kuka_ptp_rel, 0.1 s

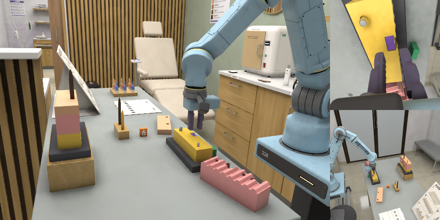R joints -16 26 -26 117 4 46 57, 494 -34 88, 1 -1 -100, -100 -2 -1, 19. Torso joints 503. Camera 832 620 360, -34 -89 -30, -94 35 3

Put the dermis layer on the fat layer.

PTP_REL {A1 -2.69, A2 -0.36, A3 0.45, A4 -0.54, A5 -0.82, A6 0.73, A7 1.59}
GRIP(59.1)
